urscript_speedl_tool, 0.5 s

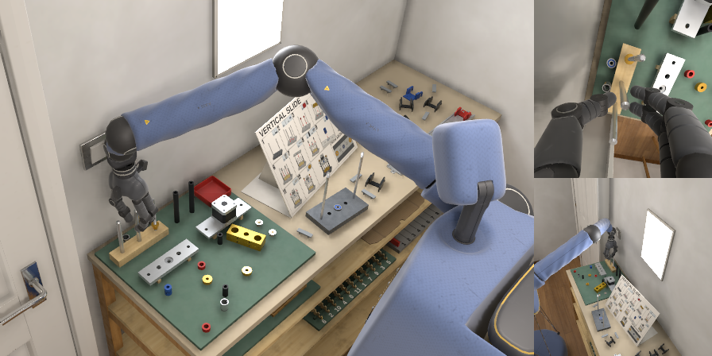R -286 1354 1261, 6 100 -1, 87 -6 -50, 22, tips 0 -23 177, 15 21 178, -15 21 178. Base. Camera 2334, 4 68 73, 100 -6 0

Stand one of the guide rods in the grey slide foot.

speedl(in_tool([0.000, -0.001, 0.003, 0.00, 0.00, 0.00]), a=5)
rq_move(234)
set_thumb([0.000, 0.011, 0.000])
set_index([0.000, -0.009, 0.000])
set_middle([0.000, -0.008, 0.000])
set_base([0.000, 0.000, 0.000])
